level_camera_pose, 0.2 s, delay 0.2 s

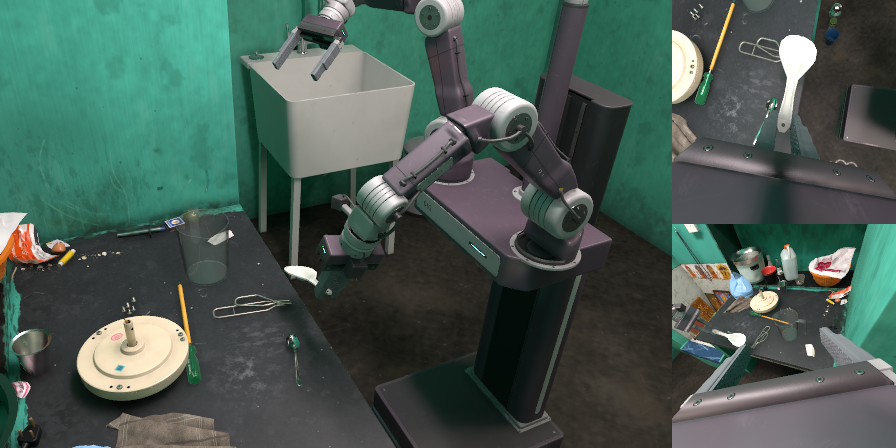R -79 474 1435, -50 58 -65, -79 0 61, 110. L 7 747 934, -33 92 23, 90 23 37, 20. Camera 896, 2 54 84, 100 -3 0
R480618609450558435421500561110 L502687483467592523590523537020

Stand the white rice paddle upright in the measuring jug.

L496675491462592513593536511000
